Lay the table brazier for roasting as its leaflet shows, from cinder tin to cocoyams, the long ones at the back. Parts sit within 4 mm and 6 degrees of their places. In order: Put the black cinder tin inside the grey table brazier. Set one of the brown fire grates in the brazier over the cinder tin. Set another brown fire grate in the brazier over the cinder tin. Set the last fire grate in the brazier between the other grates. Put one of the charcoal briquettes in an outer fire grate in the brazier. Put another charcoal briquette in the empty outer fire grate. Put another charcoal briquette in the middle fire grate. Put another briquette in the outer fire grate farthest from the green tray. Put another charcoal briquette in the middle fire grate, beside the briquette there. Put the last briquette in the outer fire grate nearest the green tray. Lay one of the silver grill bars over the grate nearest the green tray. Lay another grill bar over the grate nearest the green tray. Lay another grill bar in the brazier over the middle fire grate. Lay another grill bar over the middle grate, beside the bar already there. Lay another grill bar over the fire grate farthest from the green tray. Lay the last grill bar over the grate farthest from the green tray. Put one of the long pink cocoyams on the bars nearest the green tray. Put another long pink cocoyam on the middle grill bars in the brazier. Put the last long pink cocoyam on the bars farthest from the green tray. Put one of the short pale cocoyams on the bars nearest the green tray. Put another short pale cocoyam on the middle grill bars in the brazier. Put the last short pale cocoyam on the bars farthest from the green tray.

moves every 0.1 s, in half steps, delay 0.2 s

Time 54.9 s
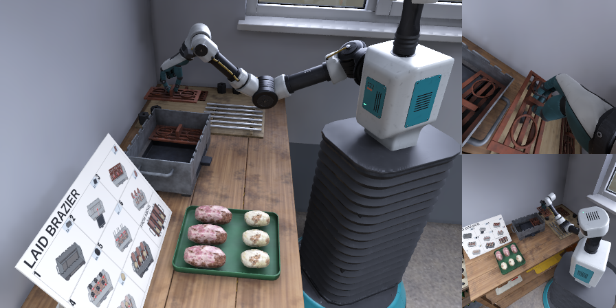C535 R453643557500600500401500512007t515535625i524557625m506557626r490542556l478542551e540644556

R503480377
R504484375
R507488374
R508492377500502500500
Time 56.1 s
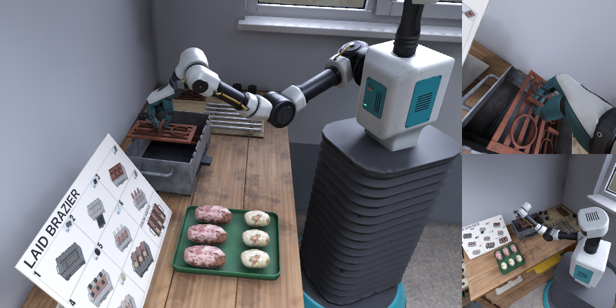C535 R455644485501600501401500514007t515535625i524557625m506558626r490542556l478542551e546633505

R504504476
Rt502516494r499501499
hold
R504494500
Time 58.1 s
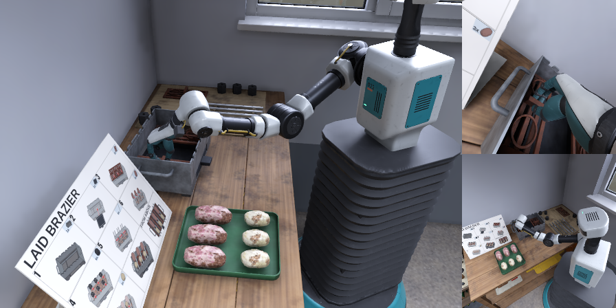C535 R455668479499600500401499515007t515535625i524557625m506557626r489543556l478542551e551641503

R503496499t501508498i499496499m500496499
Rt500501500i500500501m500499500
Rt500498500i500502500m500502500
Rt500496499i500504499m500504499
Rt500494499i500508499m500507499r500499502l500499501
Ri500506500r501497503l500500503
Rt500498500i500503500m500503500r500498506l500499504
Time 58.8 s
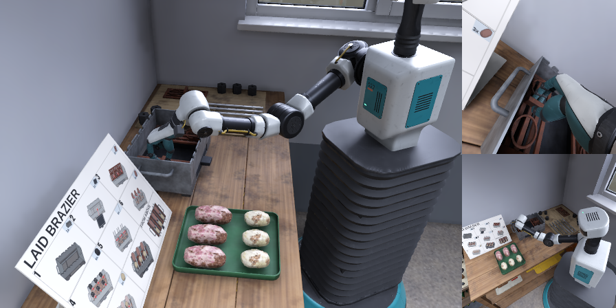C535 R454667478499600500401499515016t515531624i524562625m507562625r490542556l478542551e551641503

Rr500499504
R504490500t500501500r500500503l501498504
R504478500r500500502
R503454497r500500502l501499503
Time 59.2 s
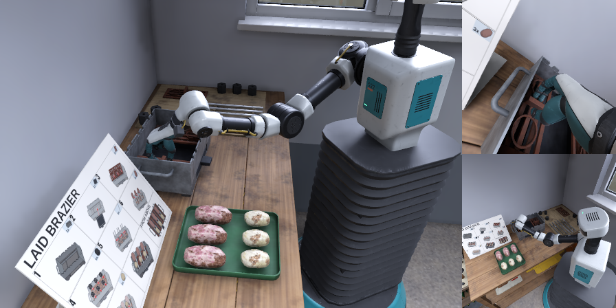C535 R455668478499600500401499515021t515528624i524565625m507565625r490540561l478541555e551641503

R503430497r500500502
R502416505r500500502l500500502
R504420521502500501500r500500502
R504438552
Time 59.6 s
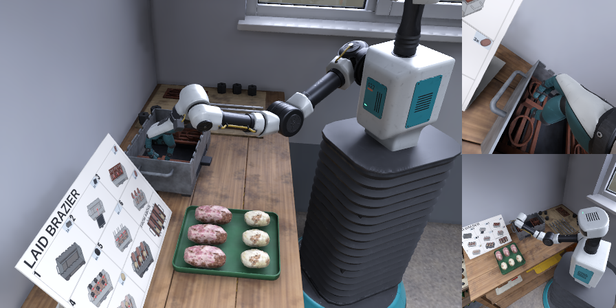C535 R455659478499600500401499515021t515529624i524565625m507565625r490540564l479539559e549637502

R505456585503500499500r500500501
R502472610504502500500
R504480622l501500500
R505484624504500500500
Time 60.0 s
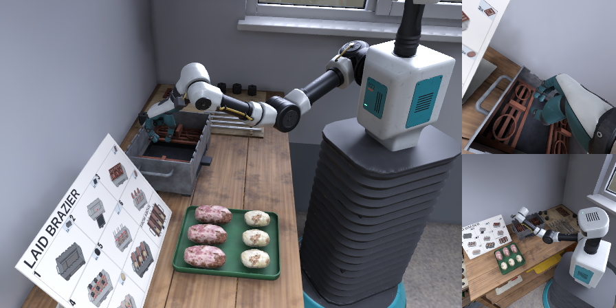C535 R455648493499600501401499516021t515529624i524565625m507565625r490540566l478539560e547638508

R505486624505500498500
R505490624507500499500
R503492623
R505494624507500499500
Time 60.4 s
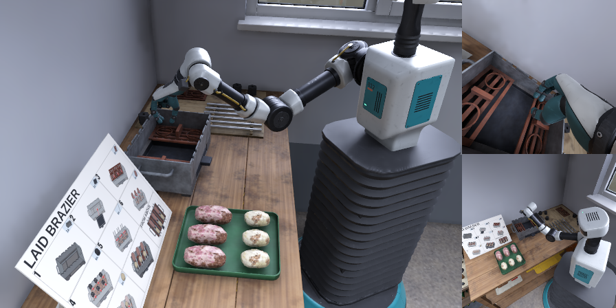C535 R455646514500600504401499516021t515529624i524565625m507565625r490540566l479539560e543644522

R503494623507500499500
R504502622510500498500
R502510621512498498500
R503520619512496497500
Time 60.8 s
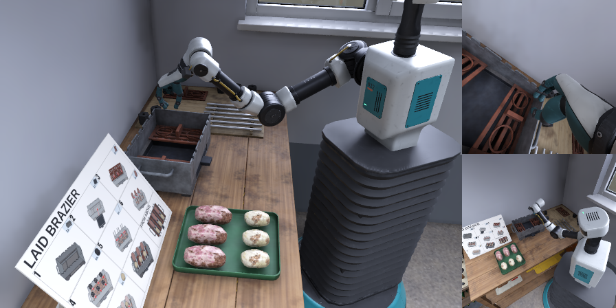C535 R456646538500600508401499516021t515529624i524565625m507565625r490540566l479539560e541647539

R501526618512496498500
R501530618509498500500
R502530621506498501500
R503528619504498500500
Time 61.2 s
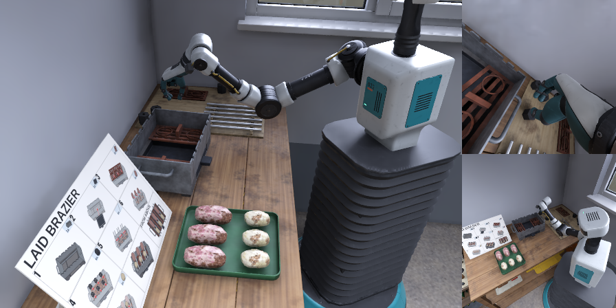C535 R456650561502599515401500513021t515529624i524565625m507565625r490540566l479539560e543650557

R504526622504498500500
R502526621504498500500
R504526622504500500500
R503526619504500500500
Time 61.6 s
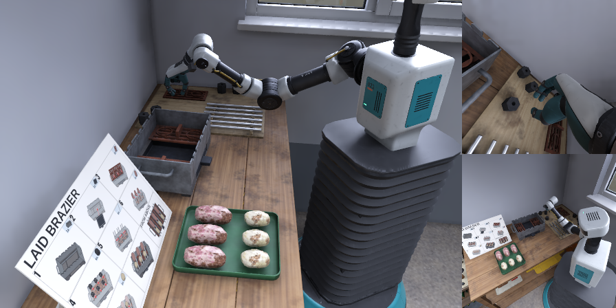C535 R456657588502598519401500512021t515529624i524565625m507565625r490540566l479539560e548649576

R504528622504500500500
R503528619504498502500
R504528622504498502500
R505528620
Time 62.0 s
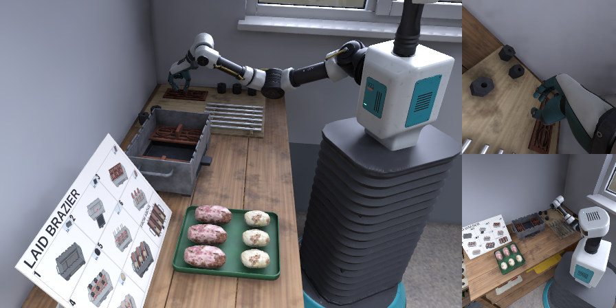C535 R456662608503598521401500512021t515529624i524565625m507565625r490540566l479539560e553644590

R503530619504500500500
R503530604
R504530582
R505520550
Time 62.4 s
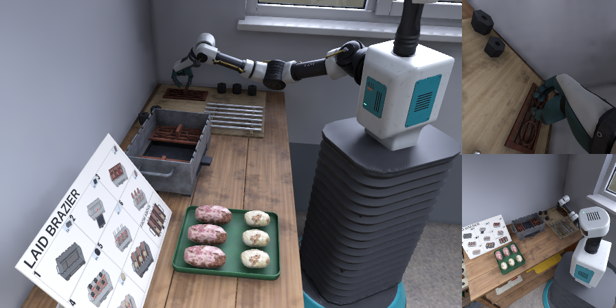C535 R456670634503597523401501511021t515529624i524565625m507565625r490540566l479539560e553638594

R503510523
hold
R503496497
hold
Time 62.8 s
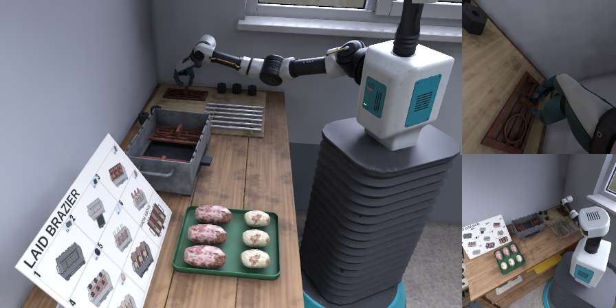C535 R456673641503597523401500511021t515529624i524565625m507565625r490540566l479539560e550635593

hold
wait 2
R508494497
hold
hold
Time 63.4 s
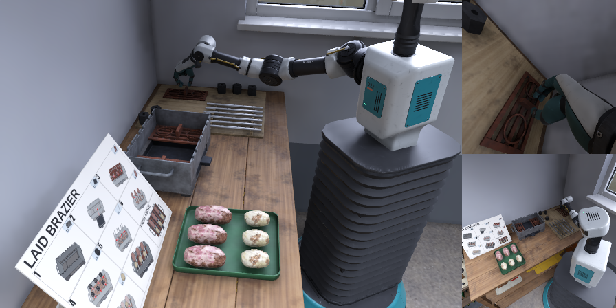C535 R456673640503597524401500511021t515529624i524565625m507565625r490540566l479539560e551635593

hold
R506514496502498501500t500499500i499501500m500501500
R506530496
R508538497i500501500
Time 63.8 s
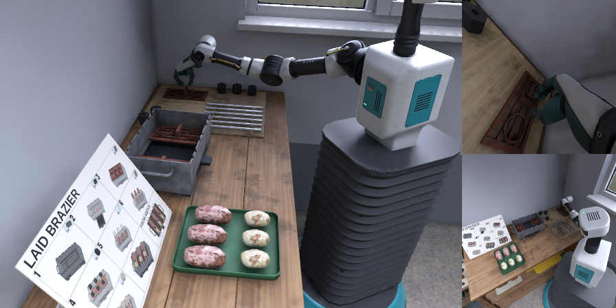C535 R456674640503597524401500511021t515529624i524565625m507565625r490540566l479539560e551636594

R505528498
R505516498
hold
hold
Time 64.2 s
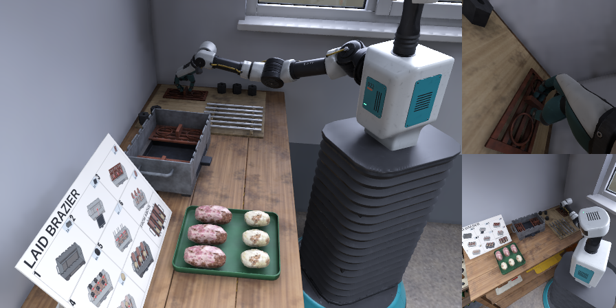C535 R456681640502597524401500510023t515528624i524566625m507566625r490540566l479539560e552638593

hold
Rt500504500i500496500m500495500
hold
Rt500504500i500496500m500495500
Rt500503500i500496500m500495500
Rt500503500i500496500m500495500
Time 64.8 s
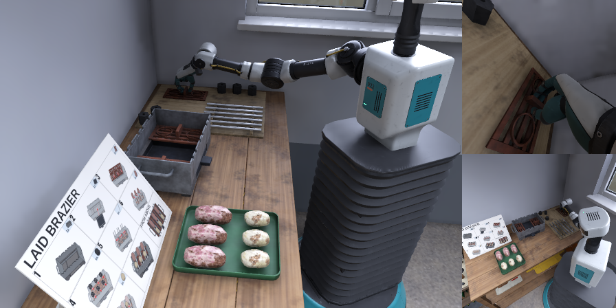C535 R456681640502597524401500510016t515531624i524562625m507562625r490540566l479539560e552638593

Rt500503500i500495500m500499499
Rt500504500i500495500
Rt500502500i499499500m499497499
Rt501507498i499497499m499494499r500500498l500500498
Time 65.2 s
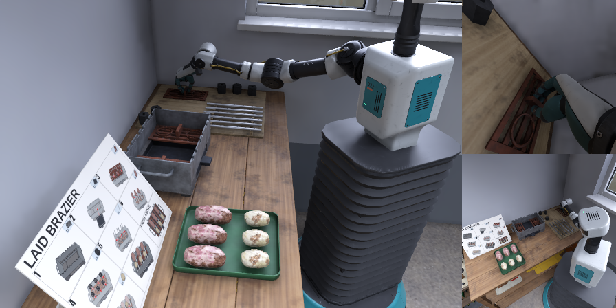C535 R456681640502597524401500510010t515534624i524558626m507559625r490540566l479539560e552638593

Rt501512495i498494497m499492497r500500497l500500497
R505488498t502514495r500500497l501500497
R505474498t501514495i499493497m500492497r500500497l501501497
R505458485r500500497
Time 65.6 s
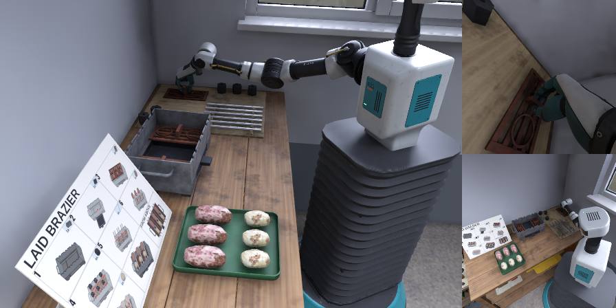C535 R457681640503597524401500510008t515535624i523558625m506557625r490540563l479539557e552638593

R506442461r500500497l500500498
R508434427r500500497l500500498
R508436401
R507440388i499494498r500501497l500501498
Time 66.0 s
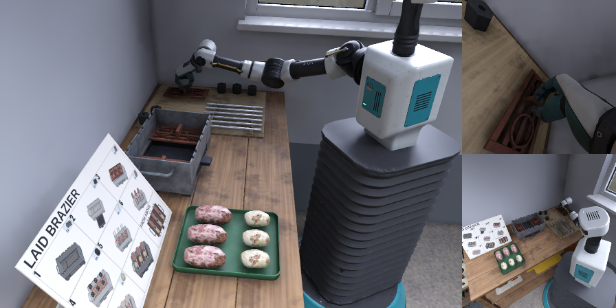C535 R457673634502597525401500510008t515535624i524557625m507557626r490540560l479540554e555640596

R507446383
R505446382
R506448381m499492496r500501499l500501498
R506448381
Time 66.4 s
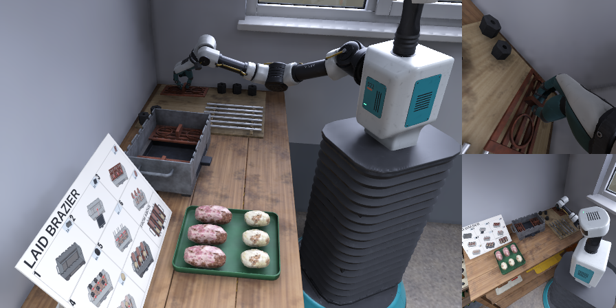C535 R457664613502597525401500510008t515535624i524557625m507557626r490541557l478541552e555645592

R506448381498502499500
R506448381r499502499
R505448382
R507446383
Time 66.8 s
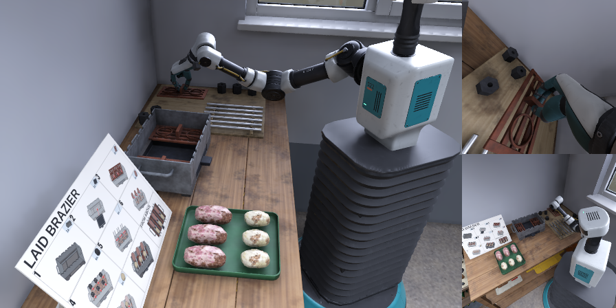C535 R458656593502597524401500511007t515535624i524557625m506557626r490542556l478542551e549649578

R506444385
R507448383500502500500
R506454381
R506464376
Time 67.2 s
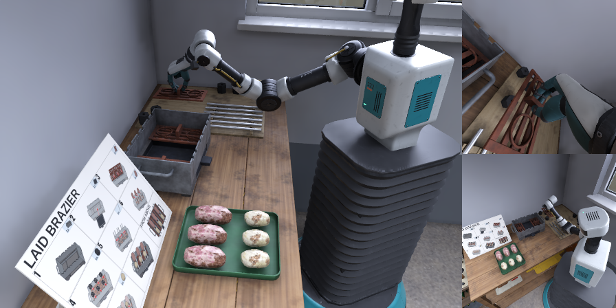C535 R458648571503597524401500511007t515535624i524557625m506557626r490543556l478542551e543649558

R505474378500502500500
R504482375
R503490377500502500500
R503492373
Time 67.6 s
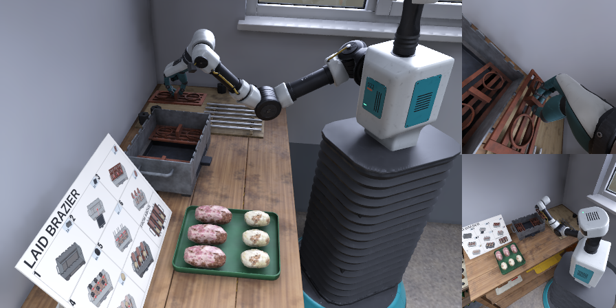C535 R459642548503597524401500513007t515535624i524557625m506557626r490543556l478542551e541646537

R505496373500502500500
R504498375
R503502377
R502506390
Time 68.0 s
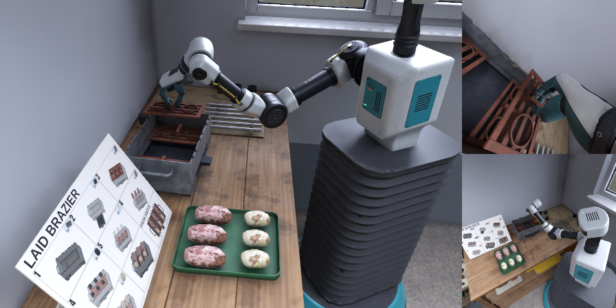C535 R459642524503597524401500514007t515535624i524557625m506557626r490543556l478542551e543642519

R502510414t499514496m500491496
R503510447
R505504474
R504498491
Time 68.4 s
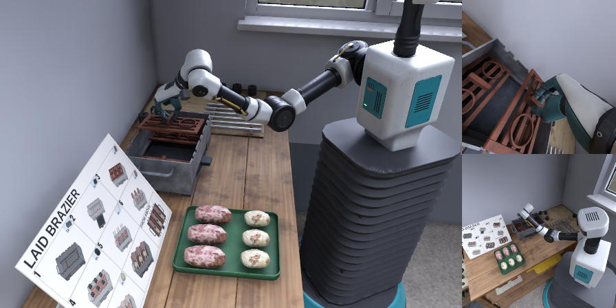C535 R459645505504597524401500514007t515535624i524557625m507557626r490543556l478542551e546639508

hold
hold
hold
hold
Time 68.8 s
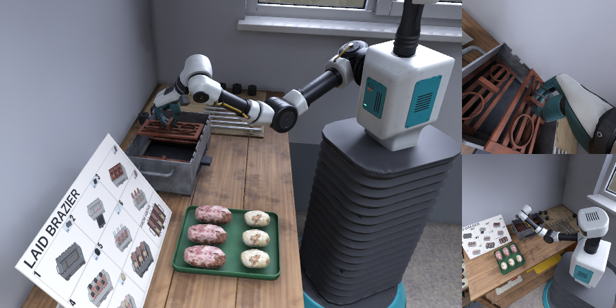C535 R459646503503597524401500514007t515535624i524557625m507557626r490543556l478542551e547639508

R502492501
hold
hold
R503494499i498495499m499491495
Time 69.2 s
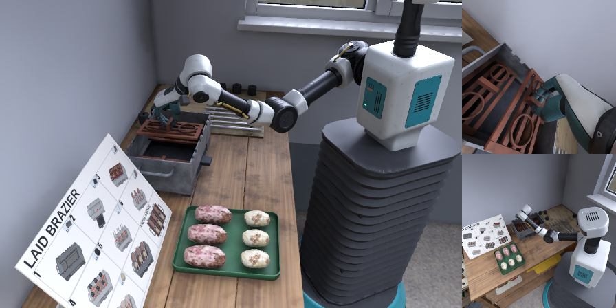C535 R458646503503597524401500514007t515535625i524557625m507557626r490543556l478542551e547639508

hold
hold
R502496496506500502500
R501502494512498503500
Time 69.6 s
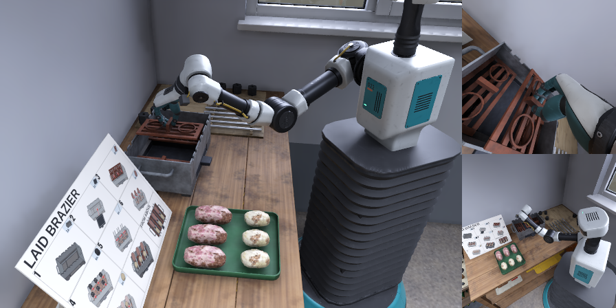C535 R458646503503597524401500514007t515535625i523557626m507556625r490543556l478542551e547639508

R502514494
R503526497
R503542499
R502554501
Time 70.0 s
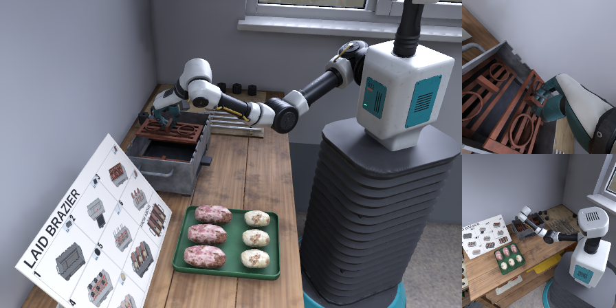C535 R458649503502596529401498513007t515534625i523557626m507556625r490543556l478542551e548641507

R504560500
R504554500
R503534497
R503512499
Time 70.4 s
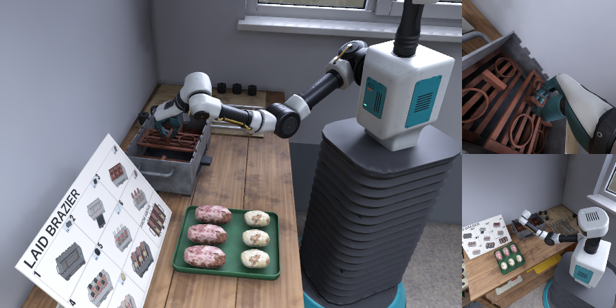C535 R458660503502596529401498513008t515534625i523557626m507557625r490543556l478542551e551647509

hold
hold
hold
hold
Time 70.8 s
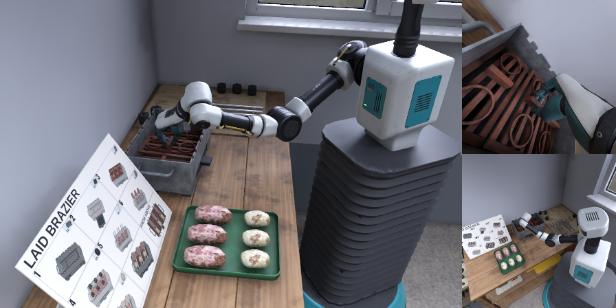C535 R458664503502596529401498513007t515535625i523557626m507557625r490543556l478542551e551648509

R503494499498500504500
R504496500496498505500
R507496499496498505500
R504496500496496505500
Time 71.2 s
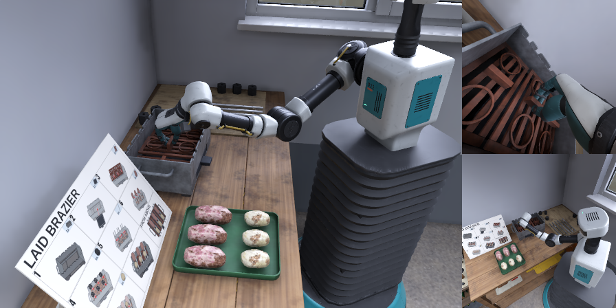C535 R458664503501596527401497513007t515535625i523557626m507557625r490543556l478542551e552649509

R503498499
R503504499
R504506500
R504504500
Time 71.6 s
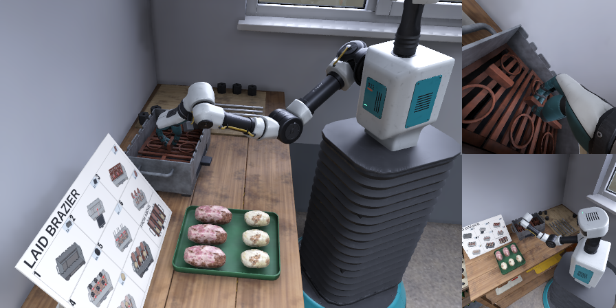C535 R458665503498597526401495511007t515535625i523557626m507557625r490543556l478542551e553651510

R503500499
hold
hold
R503498499t499511497i500497499m499493497
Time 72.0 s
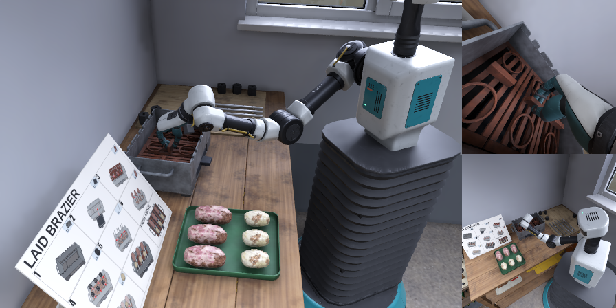C535 R458667503498597526401495511007t515535625i523557626m507557625r490543556l478542551e554651510

Rt500504499i500499500m500498499
Rt500499500i500501500m500501500
Rt500497500i500503500m500503500
Rt500495500i500505500m500505500
Rt500494500i500506500m500507500r500498504l500499504
Rt500497500m499505500r500499504l500499503
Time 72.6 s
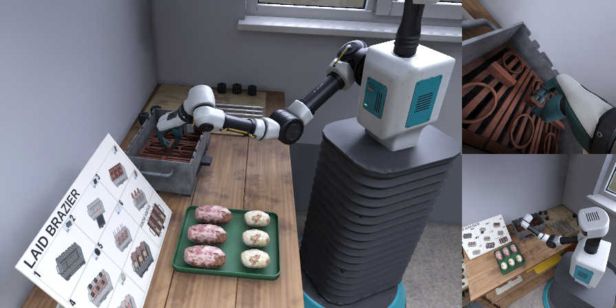C535 R458667503498597526401495511014t515531625i523561626m507560626r490543556l478542551e554651510

Rr500498507l501498505
R503494499t500501500r500500504l500500503
R503482499r500500503l500501503
R503468499i500499500r500500502l500500502
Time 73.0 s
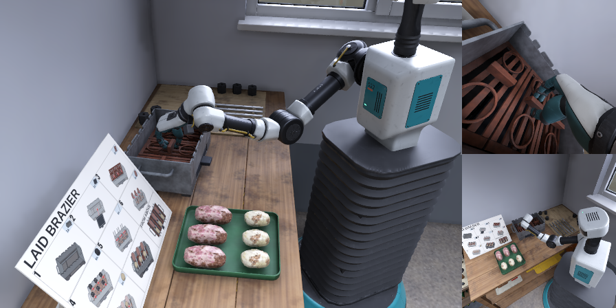C535 R458667503498597526401495511022t515528625i523565626m506565626r490541562l478540555e554651510

R503454499r500500502
R505446498
R503438497r500500501l501500501
R503436499r500499501
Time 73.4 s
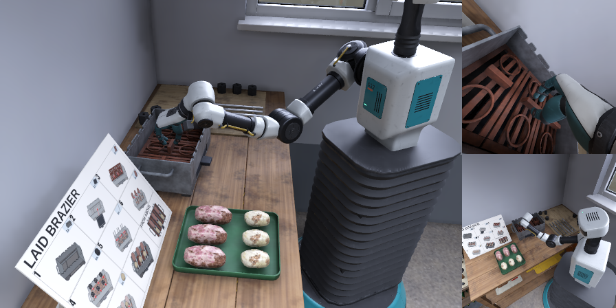C535 R458661503498597526401495511021t515529625i523564626m506565626r490541565l478540558e552649509

R503454499
Rl500499501
hold
hold
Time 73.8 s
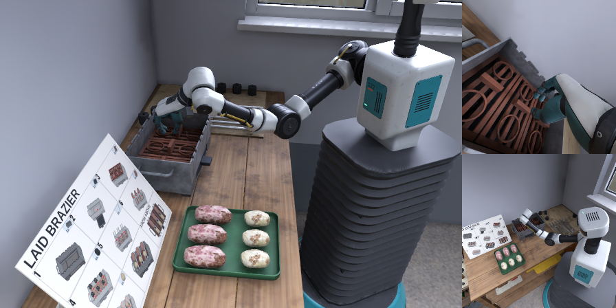C535 R458652503498597526401495511021t515529625i523564626m506565626r490540566l479540559e550645508

R501484522500492500500t500496500i500505500m500504500
R501472548502480501500t500485500i500515500m500515500
R499464582503468499500
R500470600503462497500
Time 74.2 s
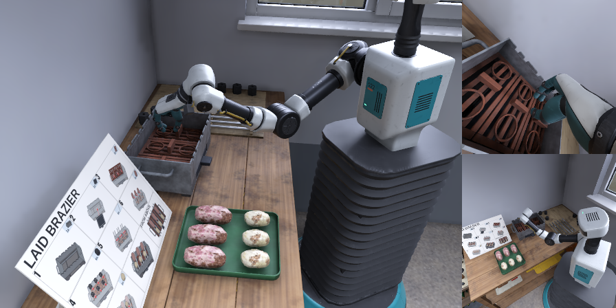C535 R458650507497597526400495506031t515524625i523570626m506570626r490540566l478539559e549646511

R500474611503458497500
R500480611503456497500
R501484609503456497500
R500488611503456497500
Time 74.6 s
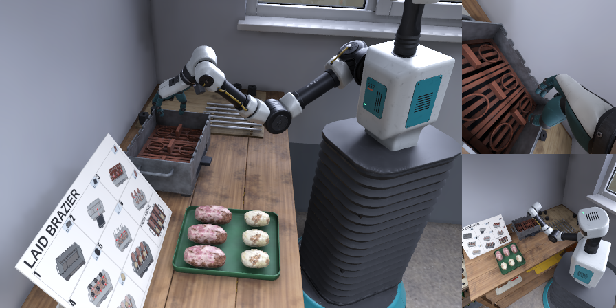C535 R457646527492596526402497479050t515514625i523579626m506580626r490540566l478539559e544650528

R501494614503456497500
R500502611503458497500
R500518611506458496500
R500532607506458496500
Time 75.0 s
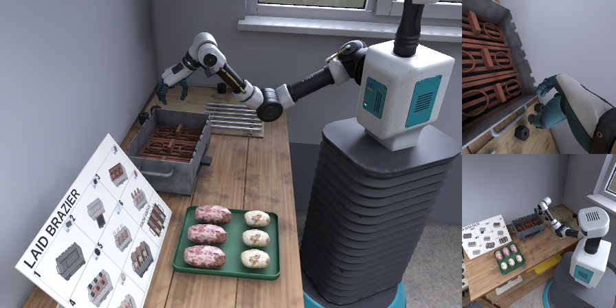C535 R457645549486596526412500452050t515514625i523579626m506580626r490540566l478539559e543650554

R501550594507456494500
R501560577506458496500
R501562553508458497500
R503554534508458497500
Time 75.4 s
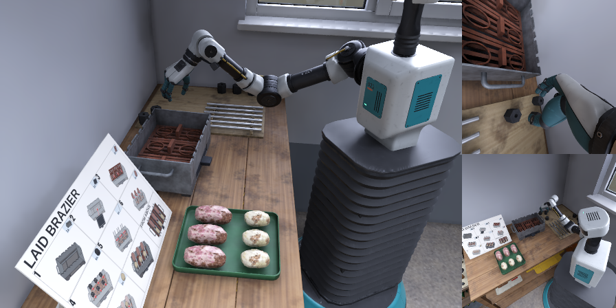C535 R456654567482595526429506430051t515514625i523579626m506580626r490540566l478539559e547648576

R502544520506458496500
R503538514504456495500
R502532510503456497500
R503528508503458497500
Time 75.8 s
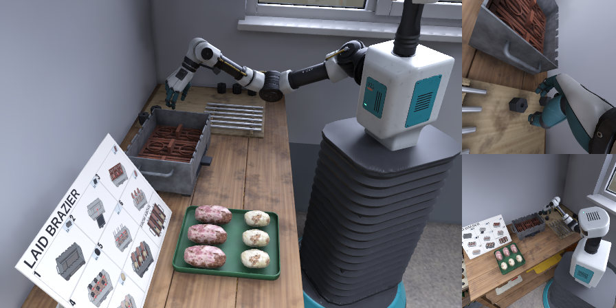C535 R456664573477594524451511413051t515514625i523579626m506580626r490540566l478539559e549646581

R504528506503466497500
R504526502503474497500
R504516500503486499500
hold
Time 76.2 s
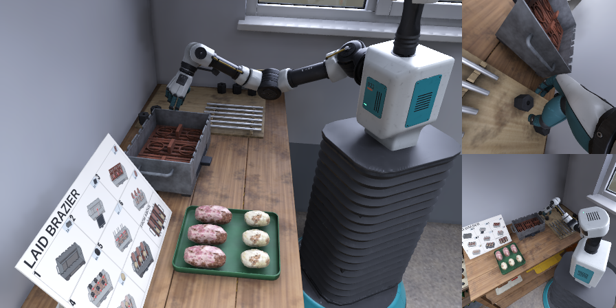C535 R456671574474594521473513405051t515514625i523579626m506580626r490540566l478539559e547644579

R504498500
R503496499500500500500
hold
hold
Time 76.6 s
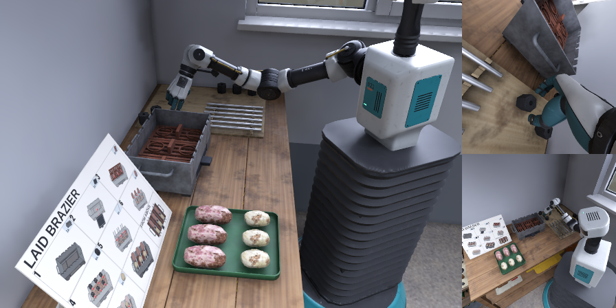C535 R456672574473594520476514404051t515514625i523579626m506580626r490540566l478539559e547644579

hold
R505516498
R505534498
R505544498
R503532499
